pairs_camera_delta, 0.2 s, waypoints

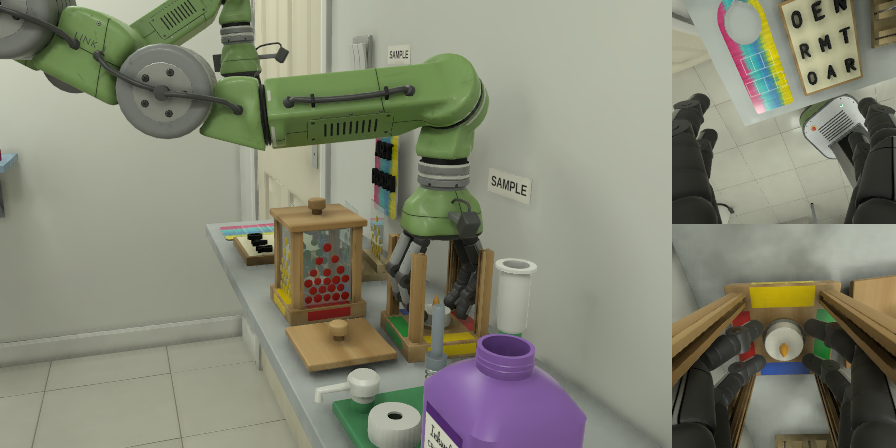R 124 99 756, -1 97 25, -97 5 -22, 35, tips 19 -25 147, 18 26 147, -18 25 147, -18 -26 146. L -165 -186 1157, 9 97 23, -3 24 -97, 126, tips 18 74 147, 18 -74 147, -18 -74 147, -18 74 147. Camera 333, 1 -97 -25

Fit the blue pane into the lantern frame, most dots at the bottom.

R: position x=+0 y=-34 z=-8 grip=-1 thumb thumb_x=+0 thumb_y=+0 thumb_z=+0 index index_x=+0 index_y=+0 index_z=+0 middle middle_x=+0 middle_y=+0 middle_z=+0 ring ring_x=+0 ring_y=+1 ring_z=+0 | L: position x=+0 y=+0 z=+0 rotation rx=+0.0 ry=+0.0 rz=-0.1
